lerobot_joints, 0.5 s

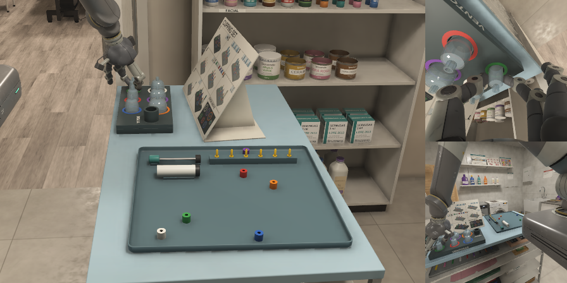R joints -66 43 -9 102 -2 14 -77, 414 550 61, 27 28 -92, -68 73 3, 25, tips 0 -26 175, 30 95 176, 0 22 178, -30 94 176. Torso joints 835. Base. Camera 546 -1118 703, 8 88 -46, 100 -7 3
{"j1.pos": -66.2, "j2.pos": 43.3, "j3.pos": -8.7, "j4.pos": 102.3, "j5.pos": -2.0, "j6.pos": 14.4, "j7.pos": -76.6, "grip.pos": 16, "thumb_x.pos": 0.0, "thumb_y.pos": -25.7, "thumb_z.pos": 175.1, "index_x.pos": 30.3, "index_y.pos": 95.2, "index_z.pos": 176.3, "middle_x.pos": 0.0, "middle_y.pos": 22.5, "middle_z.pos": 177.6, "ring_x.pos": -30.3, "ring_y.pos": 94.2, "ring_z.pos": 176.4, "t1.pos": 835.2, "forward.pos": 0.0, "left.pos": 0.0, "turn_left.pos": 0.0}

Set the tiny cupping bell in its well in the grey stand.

{"j1.pos": -66.0, "j2.pos": 40.6, "j3.pos": -8.8, "j4.pos": 102.8, "j5.pos": -3.2, "j6.pos": 17.2, "j7.pos": -77.3, "grip.pos": 23, "thumb_x.pos": 0.0, "thumb_y.pos": -31.2, "thumb_z.pos": 175.6, "index_x.pos": 30.3, "index_y.pos": 95.1, "index_z.pos": 176.3, "middle_x.pos": 0.0, "middle_y.pos": 28.5, "middle_z.pos": 178.0, "ring_x.pos": -30.3, "ring_y.pos": 94.9, "ring_z.pos": 175.8, "t1.pos": 835.2, "forward.pos": 0.1, "left.pos": 0.0, "turn_left.pos": 0.0}
